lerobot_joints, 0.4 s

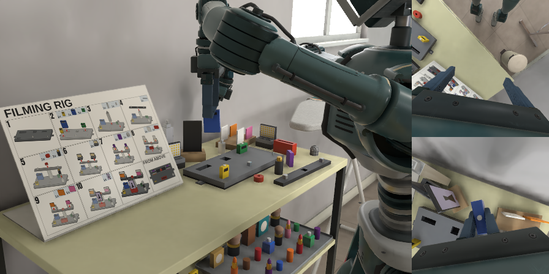R joints 104 75 -114 58 -76 65 -19, 494 -634 154, 32 -1 -95, 1 -100 2, 21. L joints 114 12 -89 87 -67 97 -103, 417 -12 323, 0 0 -100, 0 100 0, 110. Torso joints 486. Base. Camera 296 927 534, 13 -95 -29, -99 -14 1
{"right_j1.pos": 104.3, "right_j2.pos": 74.6, "right_j3.pos": -114.0, "right_j4.pos": 58.5, "right_j5.pos": -76.1, "right_j6.pos": 65.3, "right_j7.pos": -19.4, "right_grip.pos": 19, "left_j1.pos": 113.5, "left_j2.pos": 11.9, "left_j3.pos": -89.1, "left_j4.pos": 87.5, "left_j5.pos": -67.1, "left_j6.pos": 96.6, "left_j7.pos": -103.0, "left_grip.pos": 100, "t1.pos": 485.6, "forward.pos": 0.0, "left.pos": 0.0, "turn_left.pos": 0.0}

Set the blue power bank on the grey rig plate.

{"right_j1.pos": 105.0, "right_j2.pos": 81.3, "right_j3.pos": -112.2, "right_j4.pos": 74.5, "right_j5.pos": -77.5, "right_j6.pos": 67.6, "right_j7.pos": -27.3, "right_grip.pos": 15, "left_j1.pos": 113.5, "left_j2.pos": 12.0, "left_j3.pos": -89.1, "left_j4.pos": 87.5, "left_j5.pos": -67.2, "left_j6.pos": 96.5, "left_j7.pos": -102.9, "left_grip.pos": 100, "t1.pos": 485.7, "forward.pos": -0.1, "left.pos": 0.1, "turn_left.pos": 0.0}
